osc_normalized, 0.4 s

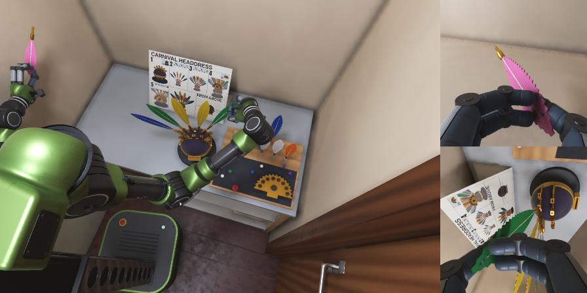R 508 -505 1153, 39 48 -78, -92 15 -37, 0, tips 0 -23 146, 12 -15 120, -12 -14 124. L 558 262 1274, 93 5 38, 38 1 -93, 0, tips 0 22 146, 12 13 123, -12 14 121. Base. Camera -46 -524 2022, 42 5 -91, 11 -99 0

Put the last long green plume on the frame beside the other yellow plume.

[-0.007, 0.051, -0.098, 0.016, -0.012, -0.014, 1.00, 0.000, 0.000, 0.000, 0.000, 0.000, 0.000, 0.000, 0.000, 0.000, 0.000, 0.000, 0.000, 0.000, 0.000, 0.000, 0.99, 0.000, 0.000, 0.000, 0.000, 0.000, 0.000, 0.000, 0.000, 0.000, 0.000, 0.000, 0.000]
